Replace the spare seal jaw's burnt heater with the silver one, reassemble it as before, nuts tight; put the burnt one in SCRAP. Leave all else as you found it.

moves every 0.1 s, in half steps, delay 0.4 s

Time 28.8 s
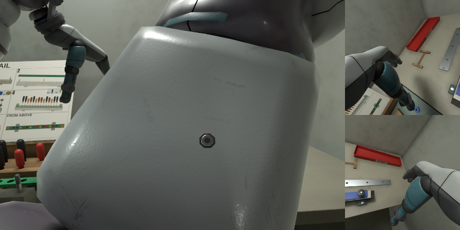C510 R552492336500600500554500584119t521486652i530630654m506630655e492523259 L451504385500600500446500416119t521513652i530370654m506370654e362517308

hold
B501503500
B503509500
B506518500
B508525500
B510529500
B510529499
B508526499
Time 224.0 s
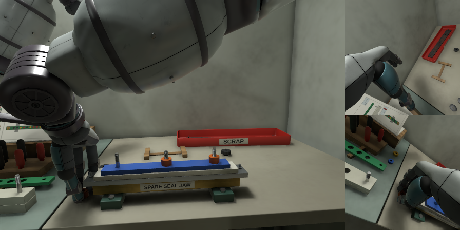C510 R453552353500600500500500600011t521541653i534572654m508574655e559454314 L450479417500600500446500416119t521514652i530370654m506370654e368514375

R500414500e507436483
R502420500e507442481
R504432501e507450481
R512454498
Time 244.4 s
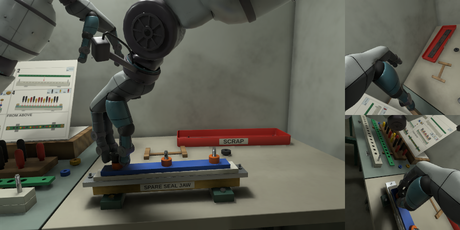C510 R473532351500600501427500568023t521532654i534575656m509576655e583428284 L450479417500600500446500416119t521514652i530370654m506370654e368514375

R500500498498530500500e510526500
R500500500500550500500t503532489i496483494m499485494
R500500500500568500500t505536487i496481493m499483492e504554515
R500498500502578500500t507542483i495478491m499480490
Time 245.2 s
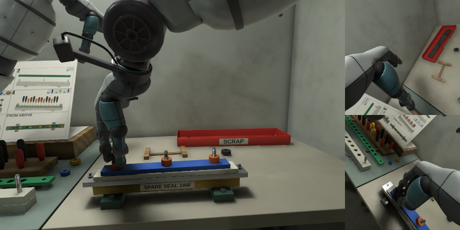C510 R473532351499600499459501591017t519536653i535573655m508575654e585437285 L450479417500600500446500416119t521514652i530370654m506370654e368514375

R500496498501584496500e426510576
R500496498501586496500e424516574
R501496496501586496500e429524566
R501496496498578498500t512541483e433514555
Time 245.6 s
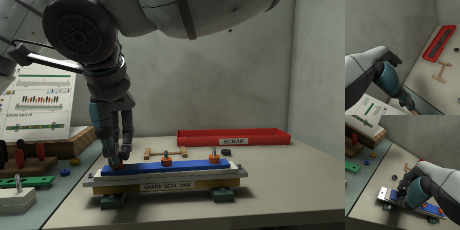C510 R473533351499600500510500599017t518536653i534573655m509575655e579444296 L450479417500600500446500416119t521514652i530370654m506370654e368514376

R501496496498566498500e439482543
R501496494498548498500e453476529
R501496494498524498500t515540483m498477489
R501496494498508498500
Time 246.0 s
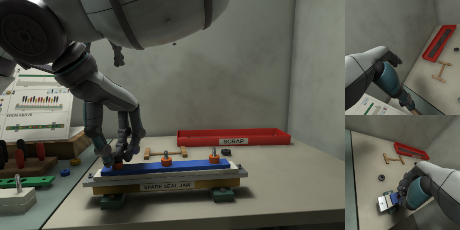C510 R473533351499600501570500571017t516537652i534573655m509576655e565449309 L450480417500600500446500416119t521514652i530370654m506370654e368514375

hold
Rt517540483m496476488
Rt510523493i497488496m497486494
Rt501502500i500499500m500499500
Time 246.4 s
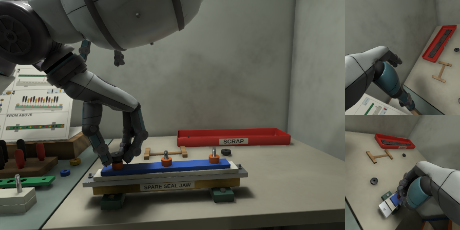C510 R473533351500600500587500550017t515537652i534572655m511577655e556447315 L450480417500600500446500416119t521514652i530370654m506370654e368514375

Rt500499500i500500499m502501500
Ri499500500
Rt500499499i499500499m501500499
R500498498m500500499
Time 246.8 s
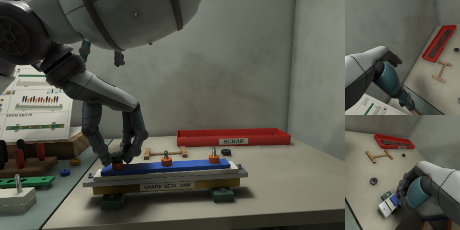C510 R473533351500600500587500549018t516537652i535573655m509577655e555447316 L450480417500600500446500416119t521514652i530370654m506370654e368514375

Rt500496500i499502499m500503499
Rt503494501i499509499m499507499
Rt504492501i499513499m498509499
Rt504496501m498506500
Rt503499500i499504500m499502500
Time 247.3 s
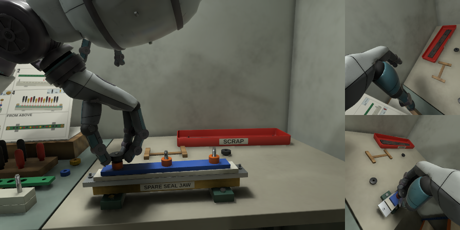C510 R473532351500600500587500549023t515535652i535576655m511580655e556447316 L450479417500600500446500416119t521513652i530370654m506370654e368514375

Rt502501500i500499500
Ri500498501m500499500
hold
R500490500e500480498
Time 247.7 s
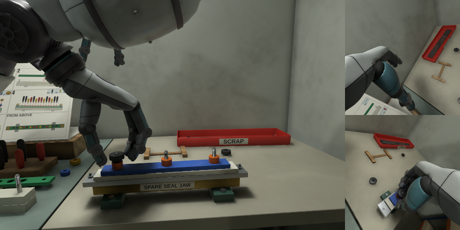C510 R473532350500600500587500549040t519528653i534588654m509588654e556447315 L450479417500600500446500416119t521514652i530370654m506370654e368514375

R502472500e491446495
R499460504500498500500e489434492
R498462512500492500500e498450490
R498472526500484500500
R497488544500474500500
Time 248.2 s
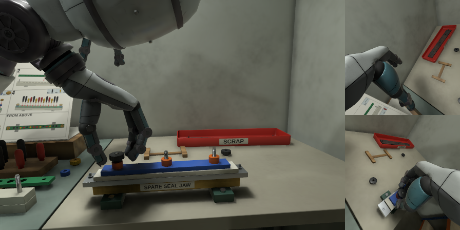C510 R473532350500600500587500549038t521528653i534587655m509587654e555445315 L450479417500600500446500416119t521514652i530370654m506370654e368514375

R496498556500466500500
R495502558500462500500
R495504558500462502500e522518489
R493508558500464502500e524526491
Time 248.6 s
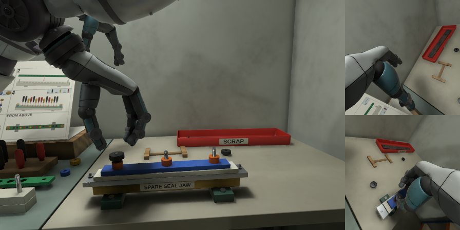C510 R473525352500600500585500552038t521529653i534587655m509587654e555435314 L450479417500600500446500416119t521514652i530370654m506370654e368514375

R496522556502466502500e517524494
R496540552502468502500
R496562540502474502500
R496578524502484502500e501548508
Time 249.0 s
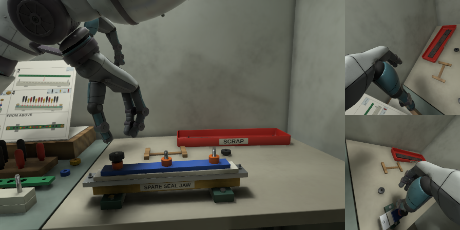C510 R472524365501600499568500574038t521529653i534587655m509587654e557435312 L450479417500600500446500416119t521514652i530370654m506370654e368514375

R497580510502492500500e496546512
R498566502e497540510
R498548498e499530506
Re500514502
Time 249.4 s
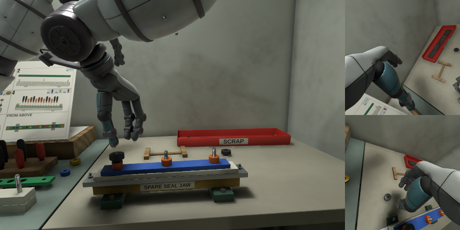C510 R471530374500600499551501586038t521529653i534587655m509587654e560441312 L450479417500600500446500416119t521514652i530370654m506370654e368514375

R500504500
hold
hold
R489504504
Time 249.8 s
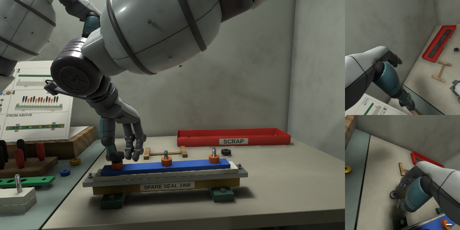C510 R471545377500600500547500589038t521529653i534587655m509587654e559450314 L450480417500600500446500416119t521514652i530370654m506370654e368514375

R481508507
R481516507
R487520504
R494524501e495512505
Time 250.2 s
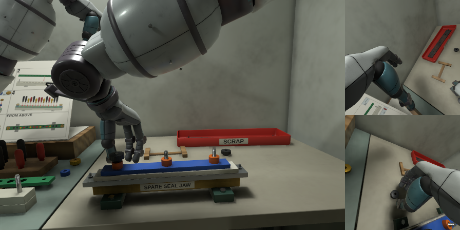C510 R471546377500600500547500588038t521529653i534587655m509587654e559450314 L450479417500600500446500416119t521514652i530370654m506370654e368514375

R498522500e493510505
R500514500e495506503
hold
hold
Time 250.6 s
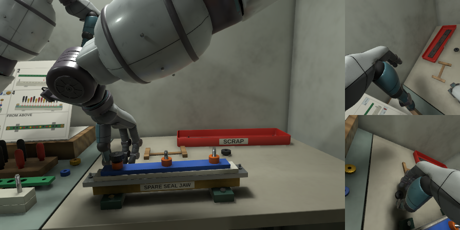C510 R467549378500600500547500588038t521529653i534587655m509587654e556453316 L450479417500600500446500416119t521514652i530370654m506370654e368514375

hold
Rt501501500i500497500m500498500
Rt501504500i500494500m500495500
Ri500494499
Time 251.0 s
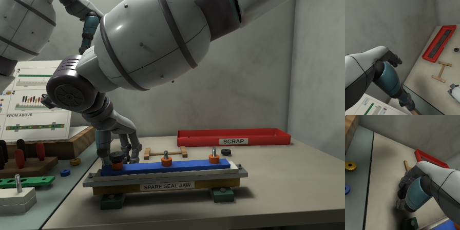C510 R467552378500600500547500588038t521529653i534587655m509587654e555454317 L450479417500600500446500416119t521514652i530370654m506370654e368514375

Rt500504500i500493499m500495500
Rt500504500i500494500m500495500
Rt500504500m500495500
Rt500504500i500496500m500495500
Rt500499500i500499500m500495500
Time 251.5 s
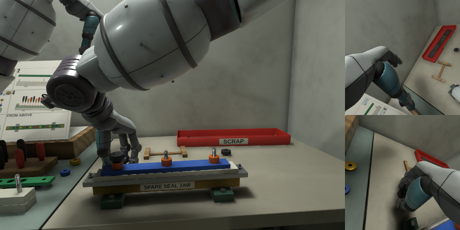C510 R467552378500600500547500588031t522531653i534582655m509583654e555454317 L450479417500600500446500416119t521514652i530370654m506370654e368514375

Rt500504499i499498499m500499499
Rt501511497i499495498m499497498
R500498500t501514497i499494499m499496498
R500478500i499494498
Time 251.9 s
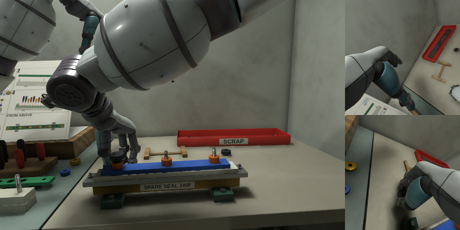C510 R467552378500600500547500588023t522534653i534577655m509578655e555454317 L450479417500600500446500416119t521514652i530370654m506370654e368514375

R500454500i499493498m500494498
R500430500t500513497i499492498e510456489
R502416498t501514496m500493497e508442487
R509408495500498500500t501516496i499491497e520438477
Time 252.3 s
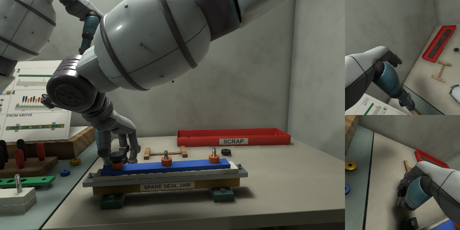C510 R467552378500600500547500588020t522536653i534576655m509577654e555454317 L450479417500600500446500416119t521514652i530370654m506370654e368514375

R516412488500494500500t501517495m500492497e527444470
R534428477498486500500i498491497e545450454
R550450463498478500500e566462437
R570470450498470502500e588476414
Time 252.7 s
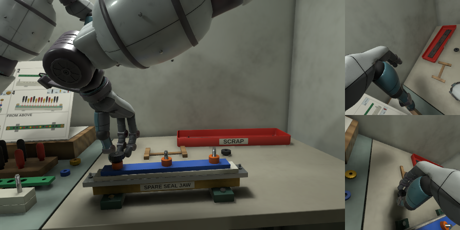C510 R467539378500600500547500588020t522536653i534575655m509577654e556446315 L450479417500600500446500416119t521514652i530370654m506370654e368514375

R584486440500466502500e603492394
R589496433500462502500e603498380
R587502432498462500500e600506373
R580500441498466500500e583506379
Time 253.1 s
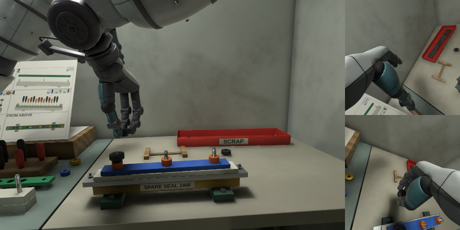C510 R474524373500600500538500593019t521536653i534575655m509577654e566436306 L450480417500600500446500416119t521514652i530370654m506370654e368514375

R568502452498472502500e565506392
R546508466500480502500e542506423
R525514482500488500500
R509512493498496500500
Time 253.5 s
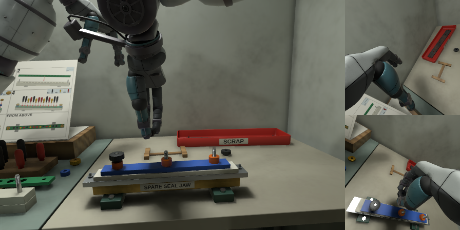C510 R489522362500600500516500599019t521536653i534575655m509577654e587435282 L450479417500600500446500416119t521514652i530370654m506370654e368514375

hold
R500500500
hold
R498500500
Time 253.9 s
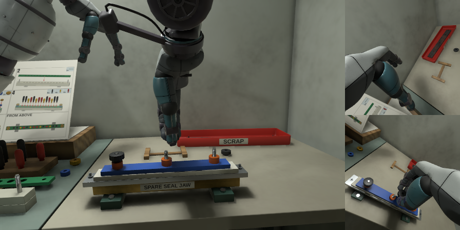C510 R502523352500600501496499600019t521536653i534575655m509577654e597437266 L450479416500600500446500416119t521514652i530370654m506370654e368514375

R488502500
R478506499
R478510499
R486512500
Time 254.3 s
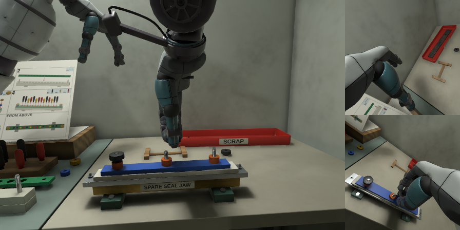C510 R502524352500600500496500600019t521536653i534575655m509577654e597437265 L450479417500600500446500416119t521514652i530370654m506370654e368514375

R494512499
R500512498
R500512498
R500510500
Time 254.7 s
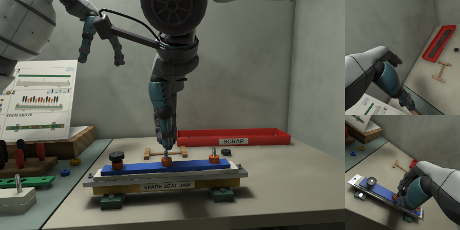C510 R499525352500600500497500600019t521536653i534575655m509577654e596438268 L450479417500600500446500416119t521514652i530370654m506370654e368514375

R500508500
hold
hold
hold
